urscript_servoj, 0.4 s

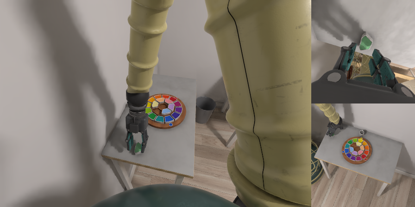R joints 149 -7 16 133 23 -34 25, 439 -39 63, -33 17 -93, -47 -88 1, 47. Torso joints 537. Base. Camera 128 -25 609, 68 -22 -70, -30 -95 0
servoj([2.6046, -0.1231, 0.2873, 2.3179, 0.4082, -0.5905, 0.4286])
rq_move(148)
set_torso([0.537])
set_base([0.000, 0.000, 0.0000])

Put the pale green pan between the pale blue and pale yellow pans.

servoj([2.5909, -0.1220, 0.2851, 2.3164, 0.4081, -0.5795, 0.4246])
set_base([0.000, 0.000, -0.0004])
